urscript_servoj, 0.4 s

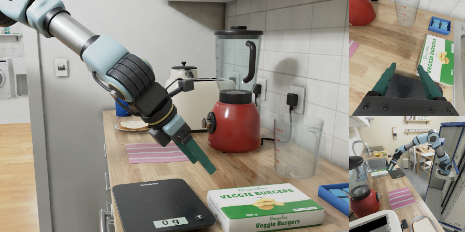R joints 46 33 -31 93 67 43 97, 502 -724 82, 55 -33 -77, -52 -86 0, 60. Torso joints 594. Camera -129 -1054 338, 83 52 -21, 54 -84 1
servoj([0.8101, 0.5768, -0.5364, 1.6290, 1.1612, 0.7480, 1.6877])
rq_move(64)
set_torso([0.594])

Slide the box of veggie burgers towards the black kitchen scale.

servoj([0.9490, 0.8048, -0.5550, 1.2364, 1.1635, 0.9196, 1.7871])
